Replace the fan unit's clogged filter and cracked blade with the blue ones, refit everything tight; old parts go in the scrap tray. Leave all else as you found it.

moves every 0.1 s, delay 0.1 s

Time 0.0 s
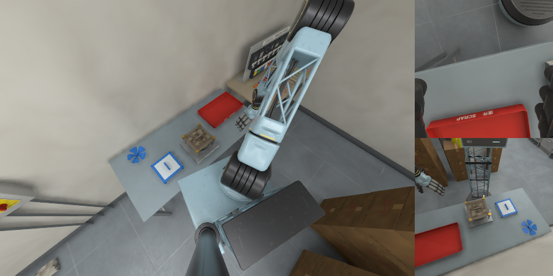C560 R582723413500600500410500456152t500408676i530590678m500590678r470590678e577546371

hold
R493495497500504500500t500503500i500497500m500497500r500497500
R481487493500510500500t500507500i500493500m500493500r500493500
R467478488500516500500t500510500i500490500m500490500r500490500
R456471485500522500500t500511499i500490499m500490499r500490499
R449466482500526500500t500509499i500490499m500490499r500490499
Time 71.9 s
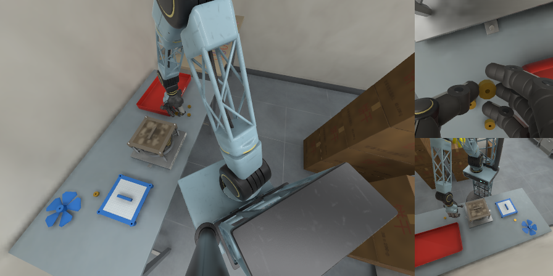C560 R450681399496600503421495561019t500482675i530510675m500525679r470509675e491519339

R499531499500506500500
R499522499500503500500
R499511500
hold
R500502499t500513495m500485496
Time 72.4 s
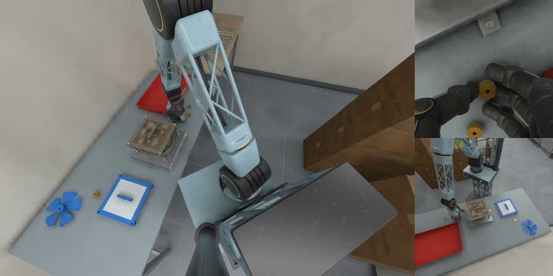C560 R450695399497600503428495569019t500482675i530510675m500525679r470509675e484527347

hold
hold
R499501500t500507498m500492498
R499500500500499500500t500499500m500499500
R499499500i500501500m500500499r500501500
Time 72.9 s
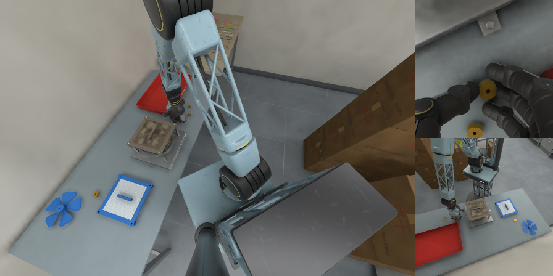C560 R450695399496600504428495569020t500482675i530510675m500526680r470509675e484527347

Rt500499500m500500499
R500500500t500499500i500502500r500502500
Rt500499500i500502500m500501500r500502500
Rt500494500i500506501m500504500r500506501
Rt500488500i500513502m500507499r500514502
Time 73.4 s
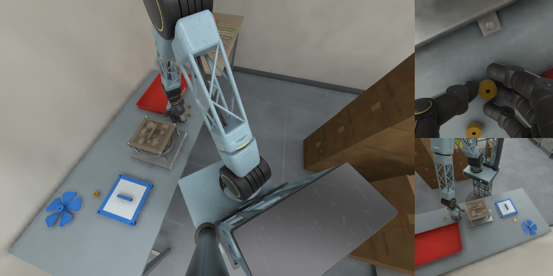C560 R450695399496600504427495569024t500480675i530512675m500528679r470511675e484527346

Rt500482500i500516502m500508499r500518502
Rt500482501i500514502m500504499r500515502
Rt500485501m500501500r500509501
Rt500490501m500498500
R500494500i500502500m500497500r500502500
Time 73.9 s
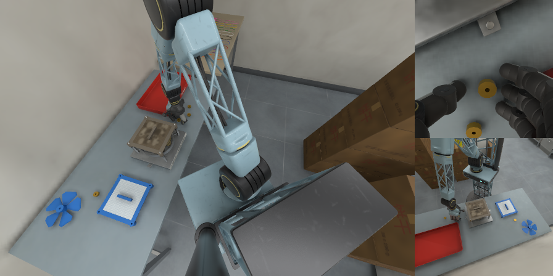C560 R450695399496600504427495569049t500462675i530530678m500535678r470530678e484527346

R500482500
R500467499500497500500t500503500i500501500r500501500
R500454499500494500500t500507500
R499446498500493500500t500508500
R497440495500492500500
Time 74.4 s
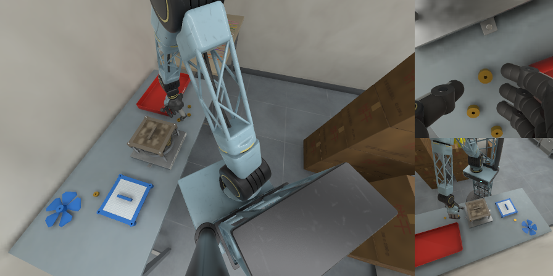C560 R450681398496600504424495565047t500462676i530531678m500532678r470531678e489520340

R494440488499491500500
R490441480499491499500
R485449471499491499500
R478460460499490499500
R474474452499490499500
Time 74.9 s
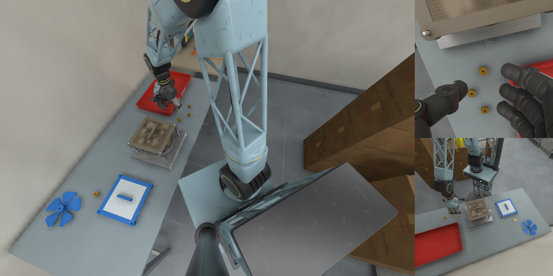C560 R445652389496600503415495552043t500466676i530531678m500532678r470531678e502508321

R471487446499491499500
R471496445499491499500
R472500447499491500500
R474501452500492500500
R478502458500494500500
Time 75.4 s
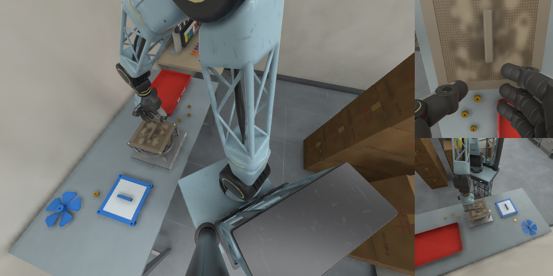C560 R431647362497600502407496538043t500466676i530531678m500532678r470531678e505504309

R483506468499495500500
R489512480499496500500
R494513489499497500500
hold
R500502499
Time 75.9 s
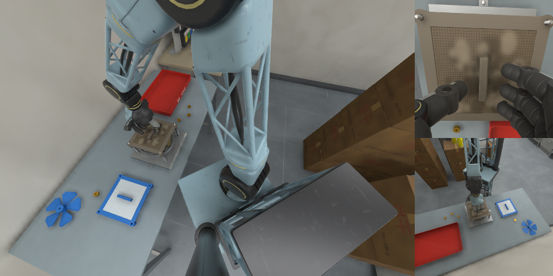C560 R424651350497600501405497531043t500466676i530531678m500532678r470531678e501505306

hold
hold
R502506500500499500500t500501500i500499500m500498500r500499500
R503511500t500505500i500496500m500495500r500495500
R503514500t500508500i500492500m500491500r500492500
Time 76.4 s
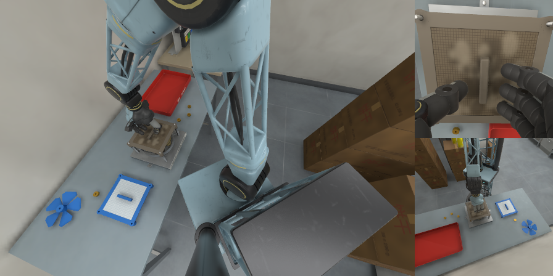C560 R425653350497600501405497530042t500466676i530531678m500531678r470531678e500505307

R501513500t500511500i500490500m500489500r500489500
R500509500t500512500i500488500m500488500r500489500
R500506501t500512500i500488500m500489500r500489500
R500503500t500505500i500495500m500494500r500495500
Rt500505500i500499500m500499500r500499500
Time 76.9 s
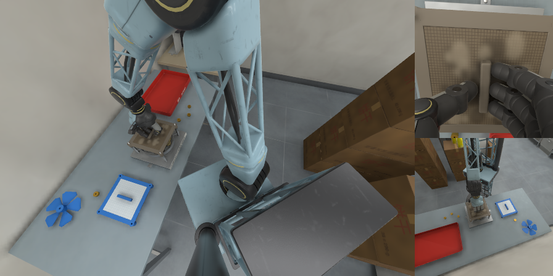C560 R425658350497600501405497530013t500481676i530517678m500517679r470517678e498506309

Rt500502499i500498499m500497499r500498499
Rt500509496i500494498m500493497r500494498
Rt500516492i500489496m500488495r500489496
R501500500t500519491i500487495m500487495r500487495
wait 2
R502485500
R501469501
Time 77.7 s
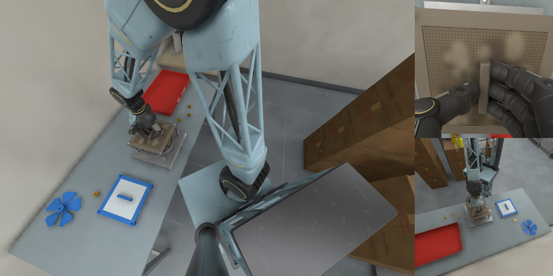C560 R425658350497600501405497530008t500484675i530516678m500516678r470516678e497506310

R501452504
R500448512
R496459533
R492476553
R490492567
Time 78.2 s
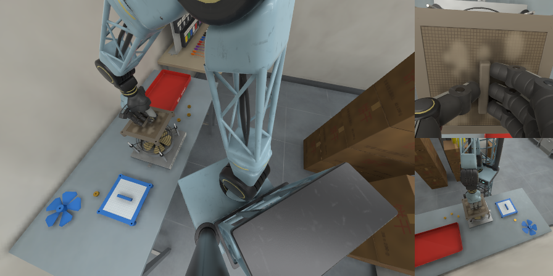C560 R424637359497600502405496530008t500484675i530515678m500515678r470515678e506503304

R490498570500499500500
R491500569e476516535
R490500570
R490501570
R491500569
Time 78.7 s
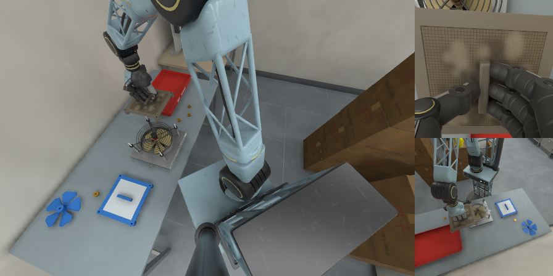C560 R419636393497600500404497529008t500484675i530515678m500515678r470515678e496510321

R491500569
R490501568
R490508567
R491516564
R492532555
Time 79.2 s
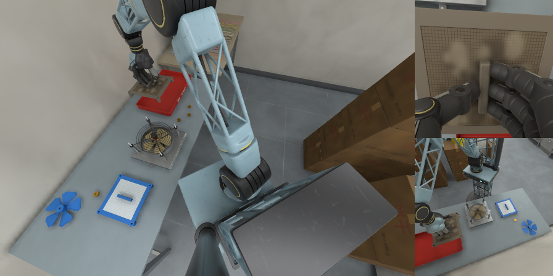C560 R414638428497600500404497529008t500484675i530515678m500515678r470515678e485524343

R493547545501499501500
R495560530
R497565519
R499565509
R499560503
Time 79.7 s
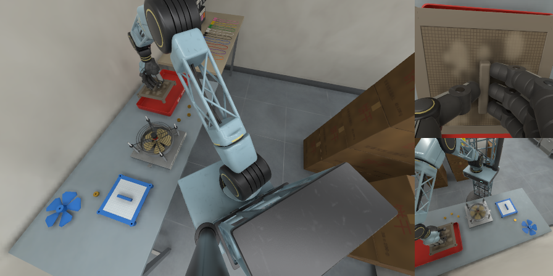C560 R412664446497600500404497528008t500484675i530515678m500515678r470515678e477543362

R499552499
R499542498
R500531499
R500521499
R500511499e495505500
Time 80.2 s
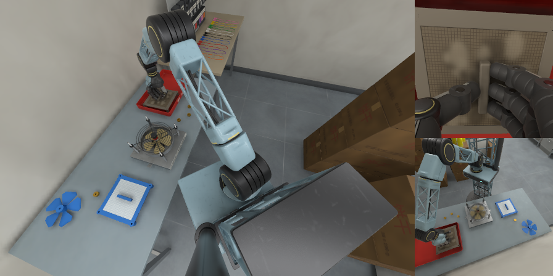C560 R411687447497600501404497528008t500484675i530515678m500515678r470515678e473554369

hold
hold
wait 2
Rt500509496i500494498m500494498r500494498
R501500500t500501500i500499500m500499500r500499500
Rt500499500i500501500m500501500r500501500
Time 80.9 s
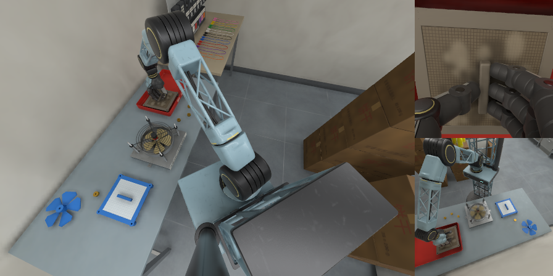C560 R411688446496600501404496528008t500484675i530515678m500515678r470515678e471555369

hold
Rt500500499i500501500m500501500r500501500
Rt500499500i500501500m500501500r500501500
Rt500495500i500505500m500506500r500505500
Rt500489501i500509500m500510500r500510500
Rt500484501i500512500m500512500r500512500
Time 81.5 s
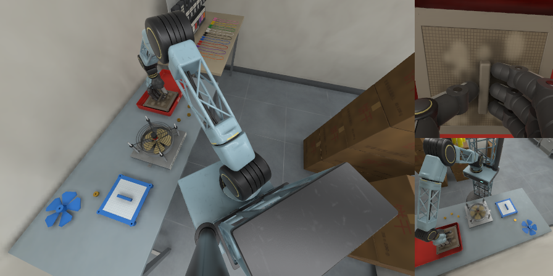C560 R411688446496600501404496528016t500480675i530519678m500520678r470519678e471555369

Rt500480500i500512500m500512500r500512500
Rt500477500i500512500m500511500r500511500
R500498500t500477499i500511500m500511500r500511500
R500486500t500481499
R500470500t500495500
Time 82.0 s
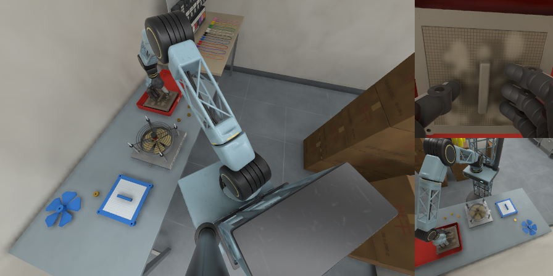C560 R411687446497600501404496528060t500453675i530537678m500537678r470537678e471555368

R501452497t500506501
R501442493t500510501
R502437485
R504438475
R506447460499501499500
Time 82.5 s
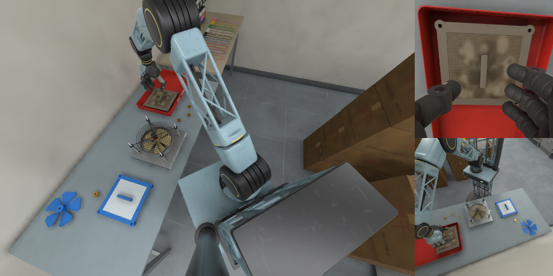C560 R412661442496600502404496528060t500457676i530539678m500540678r470539678e477542361

R507459448
R508477437
R509490432
R510498430
R509500430
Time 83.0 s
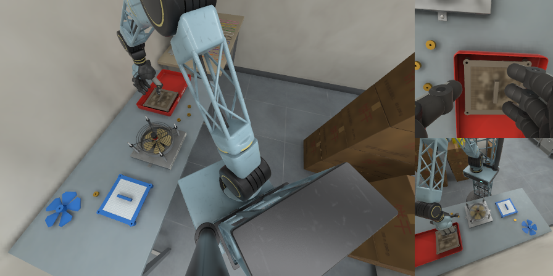C560 R416647414496600502404496529059t500458676i530539678m500540678r470540678e485523340

R509500430499501499500
R510500430
R510499430
R510500431
R509502433
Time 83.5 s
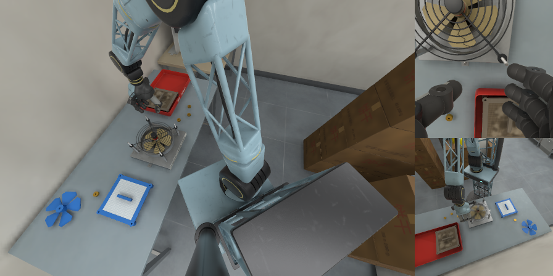C560 R421647378497600502405496530059t500458676i530539678m500540678r470540678e494510320

R509505436
R508512446
R506520459499501500500
R503525477
R501524491
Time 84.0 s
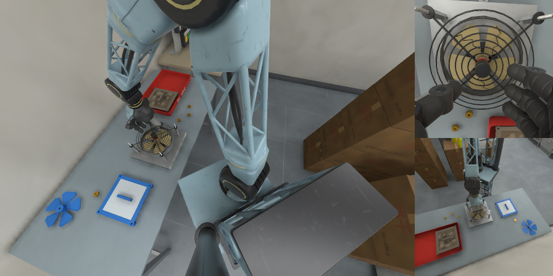C560 R425653351497600501405497530059t500458676i530539678m500540678r470540678e500505307

R501515498
R500505500
hold
hold
hold
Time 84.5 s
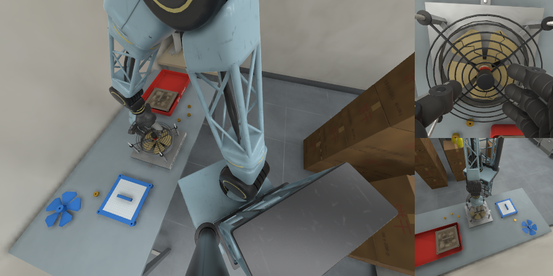C560 R425658350497600501405497530059t500458676i530539678m500540678r470540678e497506309

R500507500t500503500i500497500m500496500r500497500
R501513499500499499500t500507500i500493500m500493500r500493500
R501516499t500510500i500490500m500490500r500490500
R500514500t500512500i500488500m500488500r500488500
R501511500t500512500i500488500m500488500r500488500
R500507500t500512500i500488500m500488500r500488500
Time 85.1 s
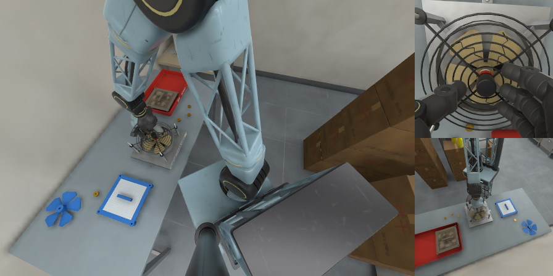C560 R425663350498600501405498530041t500466676i530530678m500530678r470530678e494508312

R500503500t500512500i500494500m500500499r500490500
Rt500505500i500495500r500495500
Rt500505500i500496500m500502499r500496500
Rt500501500i500499500m500498500r500499500
Rt500505498i500499499m500495499r500497499
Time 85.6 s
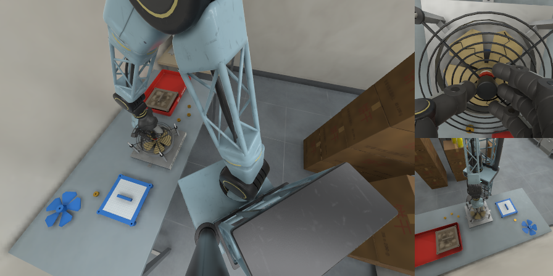C560 R425665350499600501405498530028t500477676i530519678m500529678r470518678e492508312

Rt500509497i500497498m500492498r500496498
Rt500512496i500495498m500491498r500495498
hold
Rm500491498r500497499
R500503500500500501500m500490498
Ri500499500m500489498
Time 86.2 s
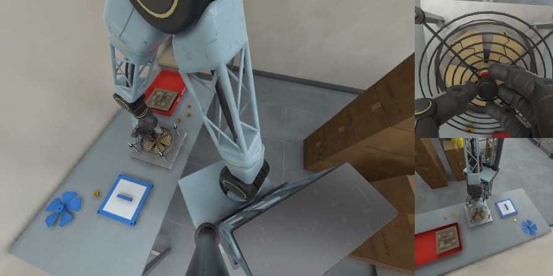C560 R425665350498600501405498530024t500480675i530514676m500528678r470512676e493508312

Rr500499500
hold
R500495500
R500480500
R498461500i500499500m500487497r500499500
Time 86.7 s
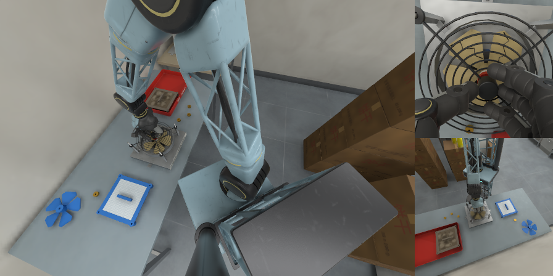C560 R425664350498600501405497530024t500481675i530513676m500529679r470511676e494508312

R496445499
R482446494
R460459486
R443477479
R434490476e463511503
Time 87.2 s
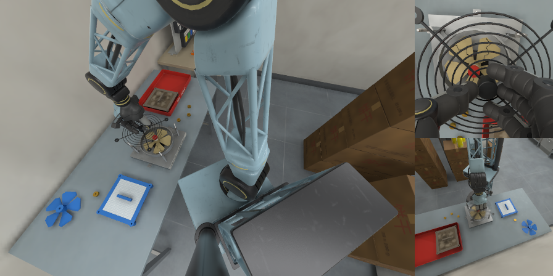C560 R415641346497600501405497530024t500481675i530512676m500528679r470510676e502504304

R434496476
R433499475
R434500476
R433500476
R434504476
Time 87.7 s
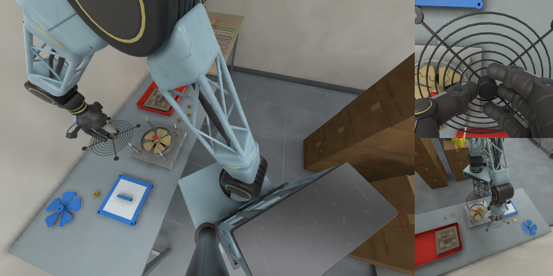C560 R381640333498600501405498530024t500481675i530512676m500528679r470510676e481512306

R436512476
R443526479
R453542483
R467557488
R479565493
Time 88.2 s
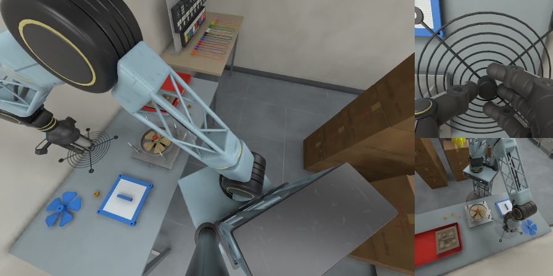C560 R352653323499600501405498530024t500481675i530512676m500528679r470510676e457527307

R489567497
R495565499500501501500
R500558500
R501549501
R502537502
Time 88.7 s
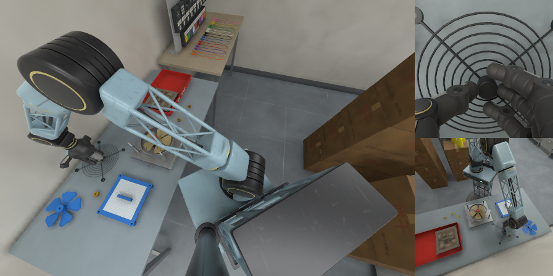C560 R348685321499600501405499530024t500481675i530512676m500528679r470510676e440543309

R502527501
R501516500
R501507500
hold
hold
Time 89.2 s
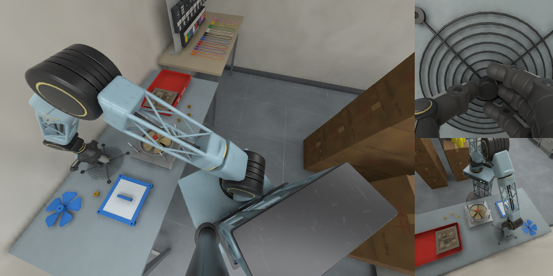C560 R347694321497600501405497530024t500481675i530512676m500528679r470510676e435549310

R501502501t500504499m500493498
R501501500t500499500m500499500
R501500500i500501500m500501500r500501500
Rt500499500
Rt500499500i500502500m500501500r500502500
Rt500499500i500502500m500501500r500502500
Rt500495500i500506500m500505500r500506500
Rt500490500i500513501m500508499r500514501
Rt500487501i500517502m500512499r500518502
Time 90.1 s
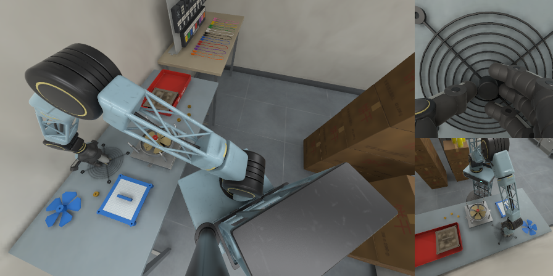C560 R348694321498600501405498530031t500477675i530516676m500532679r470514676e436549310

Rt500485501i500517502m500512499r500519502
Rt500486501m500505500
R500499500t500488500i500507500m500499500
R501488500500501500500t500491500i500503500r500503500
R501474500500502501500t500496500m500496500
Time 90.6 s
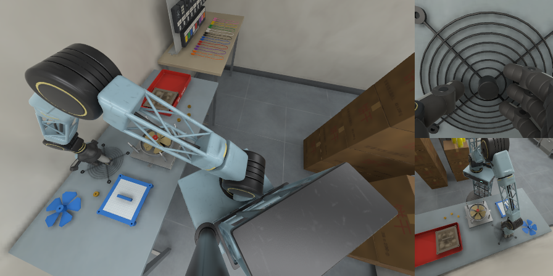C560 R348694321498600501405498530059t500460676i530535678m500542678r470535678e436549310

R501457501500505501500t500502500m500497500
R502447501500509500500t500504500m500497500
R504440502500512500500m500497500
R510437503500512500500m500497500
R520439507500512500500
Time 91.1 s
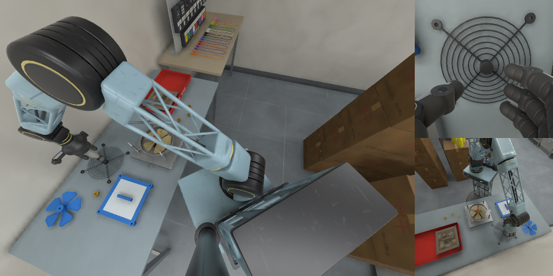C560 R349670322497600501410496543054t500460676i530536678m500538678r470536678e445538307

R529444511500512500500
R541456516500513500500
R551469519500513499500
R558484522500513499500
R561493523500512499500
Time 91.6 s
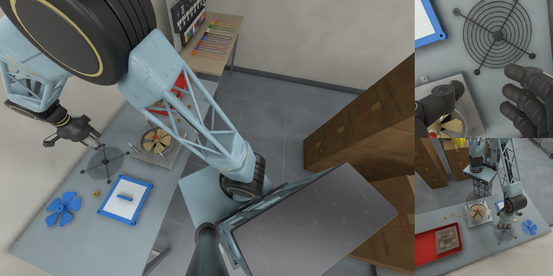C560 R368647329496600502422496562052t500461676i530536678m500536678r470536678e465520304

R562499524501512499500
R562500523501513499500
R562501522500513500500
R562501523500512500500
R562505524500512499500
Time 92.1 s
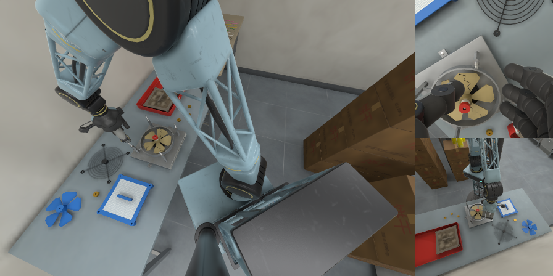C560 R400647340496600503438495578052t500461676i530536678m500536678r470536678e486509302

R559511522500512499500
R548525518500512499500
R536536514501511499500
R519541507501507499500
R507538502
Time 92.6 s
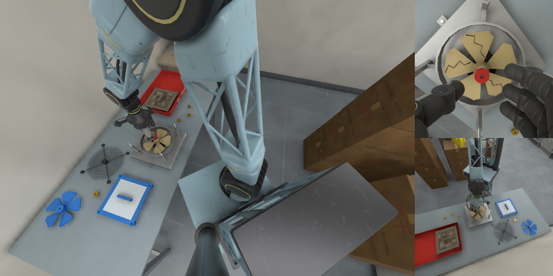C560 R424658350497600504454495589052t500461676i530536678m500536678r470536678e495506303

R501531500e477510508
R500524500500500500500e481508505
R499513500
hold
hold
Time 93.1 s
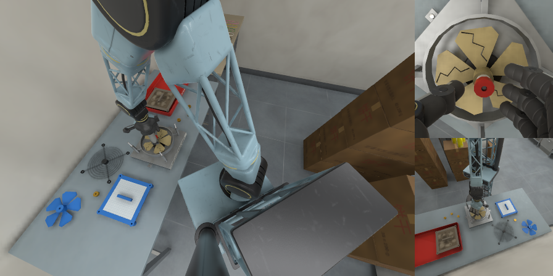C560 R425670350498600505455495589052t500461676i530536678m500536678r470536678e486510307

hold
hold
R518499508t500503500i500497500m500497500r500497500
R533499513t500505500m500496500r500496500
R536499504t500501500i500499500m500499500r500499500
R521500487t500505499i500497499m500497499r500498499
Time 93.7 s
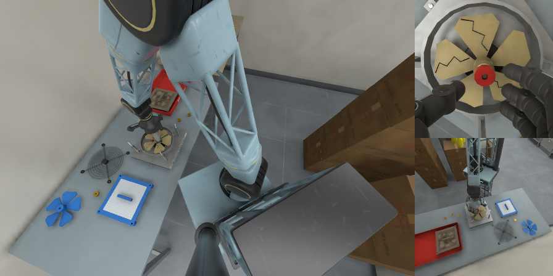C560 R431670353498600505455495589048t500463676i530534678m500534678r470534678e489509308

R491500475t500501500i500499500m500499500r500499500
R466500473t500503500i500497500m500498500r500498500
R450502472t500503499m500498500
R450504477t500504499i500494499r500498500
R467504504t500505499i500497499m500492499
